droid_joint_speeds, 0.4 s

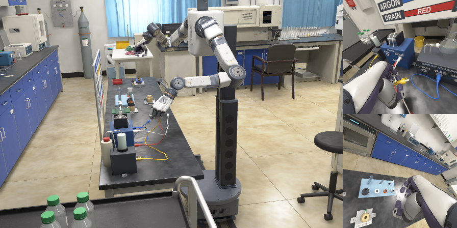R joints 31 54 -29 138 32 -115 78, 436 -288 334, 0 0 -100, 84 -55 0, 12, tips 17 28 107, 18 66 108, 6 44 74, -10 40 66, -21 39 60. L joints -24 40 17 108 25 -52 61, 433 491 127, 27 -24 -93, -66 -75 0, 1, tips 17 -35 106, 19 -56 108, 6 -46 63, -10 -43 56, -22 -42 51. Torso joints 907. Base. Camera 587 2205 725, -13 -94 -32, -99 15 -3

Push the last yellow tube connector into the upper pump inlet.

[0.00, 0.00, 0.00, 0.00, 0.00, 0.00, 0.00, 0.87, 0.000, 0.000, 0.000, 0.000, 0.000, 0.000, 0.000, 0.000, 0.000, 0.000, 0.000, 0.000, 0.000, 0.000, 0.000, 0.38, -0.11, 0.16, -0.39, -0.44, -0.38, 0.48, 1.00, 0.000, 0.000, 0.000, 0.000, 0.000, 0.000, 0.000, 0.000, 0.000, 0.000, 0.000, 0.000, 0.000, 0.000, 0.000, 0.001, 0.000, 0.000, 0.000]
